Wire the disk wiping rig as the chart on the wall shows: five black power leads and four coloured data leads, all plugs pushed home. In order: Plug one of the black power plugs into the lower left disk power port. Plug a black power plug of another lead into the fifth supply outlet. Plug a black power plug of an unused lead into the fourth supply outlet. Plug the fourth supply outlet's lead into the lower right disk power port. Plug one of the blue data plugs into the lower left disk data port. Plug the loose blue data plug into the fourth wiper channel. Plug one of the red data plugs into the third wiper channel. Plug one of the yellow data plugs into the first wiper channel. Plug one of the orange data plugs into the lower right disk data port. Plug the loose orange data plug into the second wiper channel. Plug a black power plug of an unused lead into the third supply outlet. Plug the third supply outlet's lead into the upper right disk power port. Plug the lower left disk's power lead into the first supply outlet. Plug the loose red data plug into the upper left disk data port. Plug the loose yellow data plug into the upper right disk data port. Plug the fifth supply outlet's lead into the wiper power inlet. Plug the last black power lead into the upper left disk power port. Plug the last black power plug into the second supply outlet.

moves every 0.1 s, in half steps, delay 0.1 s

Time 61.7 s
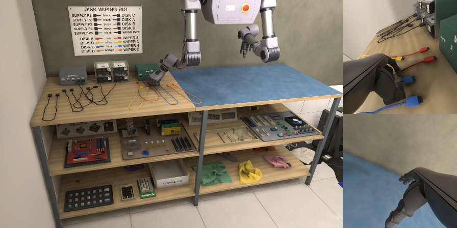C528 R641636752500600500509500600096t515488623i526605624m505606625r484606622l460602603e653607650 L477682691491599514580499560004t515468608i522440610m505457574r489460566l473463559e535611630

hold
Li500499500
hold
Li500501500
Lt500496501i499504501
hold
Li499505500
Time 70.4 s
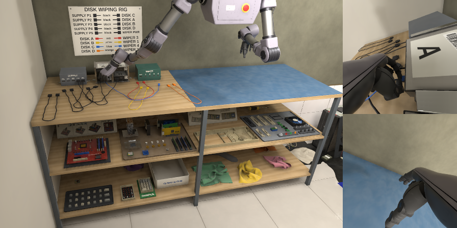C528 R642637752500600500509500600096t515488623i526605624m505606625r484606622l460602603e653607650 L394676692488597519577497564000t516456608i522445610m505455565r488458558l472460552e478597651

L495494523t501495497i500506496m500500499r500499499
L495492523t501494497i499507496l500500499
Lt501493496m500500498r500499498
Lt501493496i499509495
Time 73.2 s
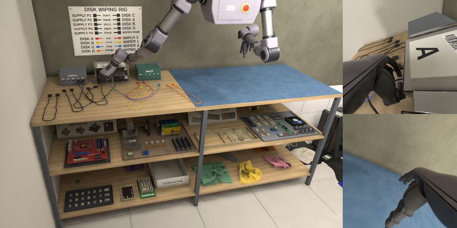C528 R641636752500600500509500600096t515488623i526605624m505606625r484606622l460602603e653607650 L393676693488597520577496563005t516468608i522439609m505457574r489460565l473462559e478597652

L501484494
L502470485
L504472470498510499500
L510484457497522498500
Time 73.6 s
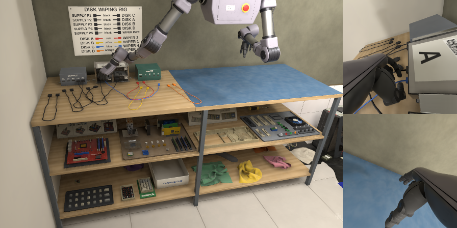C528 R642636752500600500509500600096t515488623i526605624m505606625r484606622l460602603e653607650 L394673691488597520577497564005t516468608i522440609m505456575r489460566l473462559e477597647

L514494447496528500500
L515498441496532500500
L513500440497532498500
L513498440497532498500
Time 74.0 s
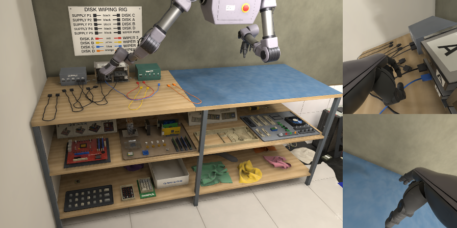C528 R642636752500600500509500600096t515488623i526605624m505606625r484606622l460602603e653607650 L396671680492598518588498548005t516468608i522440609m505456575r489460566l473462559e475592628

L513498452498528499500
L511500462498522499500
L506500478498512499500
L500500493500504500500
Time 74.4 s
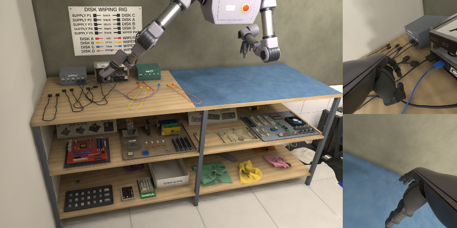C528 R642637752500600500509500600096t515488623i526605624m505606625r484606622l460602603e653607650 L399671669496598517596499528005t516468608i522440609m505456575r489460566l473462559e473583614

hold
hold
hold
hold
B500497500
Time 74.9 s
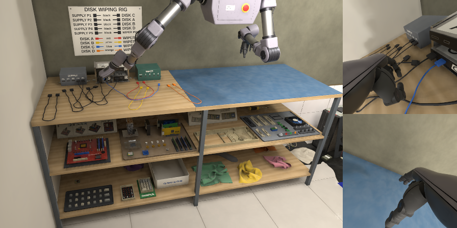C528 R642637752500600500509500600096t515488623i526605624m505606625r484606622l460602603e653607650 L399671668497598517596499526005t516468608i522440609m505456575r489460566l473462559e473582613

B500485500
B500469500
B500455500
B500448500
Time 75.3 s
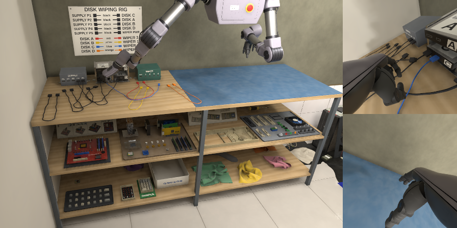C528 R650637755500600500509500600096t515488623i526605624m505606625r484606622l460602603e659607651 L408670670497598517596499526005t516468608i522440609m505456575r489460566l473462559e479582615

B501445500
B501451499
B500459499
B500474500
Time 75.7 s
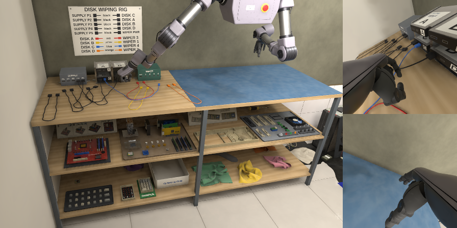C528 R672636761500600500509500600096t515488623i526605624m505606625r484606622l460602603e681607657 L430671677497598517596498526005t516468608i522440609m505456575r489460566l473462559e501582621

hold
hold
hold
hold
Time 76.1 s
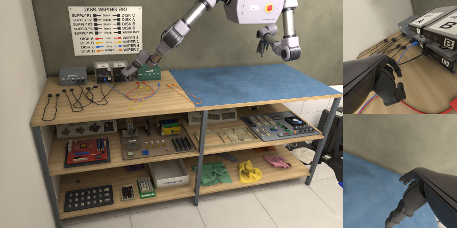C528 R676637762500600500509500600096t515488623i526605624m505606625r484606622l460602603e688607659 L434670678496598517596499526005t516468608i522440609m505456575r489460566l473462559e507582622

hold
hold
L503500499
L523502505500502500500
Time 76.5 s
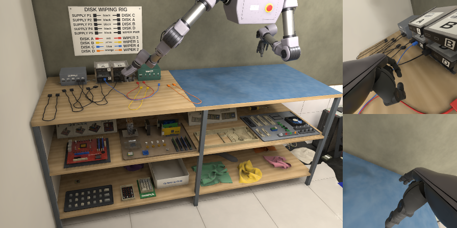C528 R676637762500600500509500600096t515488623i526605624m505606625r484606622l460602603e687607659 L434671678497598517596499526005t516468608i522440609m505456575r489460566l473462559e507582622

L545506511
L568510516500504500500
L585510519500506500500
L595512521500506500500
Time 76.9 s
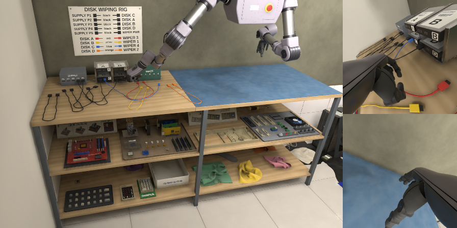C528 R676637762500600500509500600096t515488623i526605624m505606625r484606622l460602603e687607659 L445672680497598517597499524005t516468608i522440609m505456575r489460566l473462559e510583620

L597512522501506498500
L597512522501506498500
L594512523500506500500
L594512523500506500500
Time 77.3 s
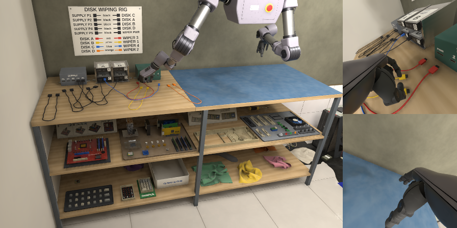C528 R676637762500600500509500600096t515488623i526605624m505606625r484606622l460602603e687607659 L466674685497598517598499520005t516468608i522440609m505456575r489460566l473462559e522590615

L586512520501506498500
L563508515
L545506511500502500500
L522504506500502500500
